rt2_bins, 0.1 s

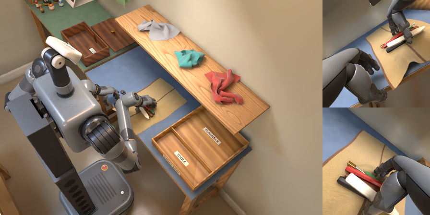R 462 43 870, 0 5 -100, 100 -1 0, 85, tips 17 -4 123, 28 96 126, 6 98 125, -17 98 121. L 327 185 886, 9 -15 -98, -100 -1 -9, 50, tips 17 -14 123, 27 -80 125, 6 -80 125, -16 -80 121. Base. Camera -111 -728 2259, 39 42 -82, 78 -62 5

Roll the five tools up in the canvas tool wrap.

0 128 128 126 128 128 128 29 128 128 128 128 128 128 128 128 128 128 128 128 128 128 128 128 128 128 124 128 128 128 128 128 128 128 128 128 128 128 128 128 128 128
